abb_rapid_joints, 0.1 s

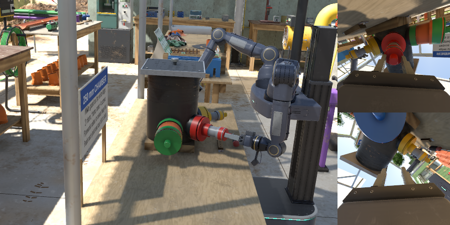R joints 19 68 5 84 63 77 -11, 506 -45 866, 0 100 0, -77 0 -64, 43. L joints 74 64 -7 91 74 93 -15, 337 446 775, 86 -51 1, 48 81 34, 42. Torso joints 496. Base. Camera 551 2183 1420, 4 -95 -30, -100 -5 4
T_ROB_R: MoveAbsJ [18.8,68.0,4.7,83.6,63.3,77.0,-10.7], vmax, fine, tool0;
T_ROB_R: g_MoveTo 42.6;
T_ROB_L: MoveAbsJ [74.2,64.2,-6.7,90.7,73.6,93.3,-14.9], vmax, fine, tool0;
T_ROB_L: g_MoveTo 42.1;
Set_torso [495.6];
Set_base [0.0,0.0,0.0];

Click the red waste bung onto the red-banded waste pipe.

T_ROB_R: MoveAbsJ [19.2,67.3,4.5,83.7,63.0,77.5,-10.3], vmax, fine, tool0;
T_ROB_L: MoveAbsJ [75.0,64.2,-7.0,90.1,73.0,94.2,-14.7], vmax, fine, tool0;
Set_base [0.1,-0.1,0.0];
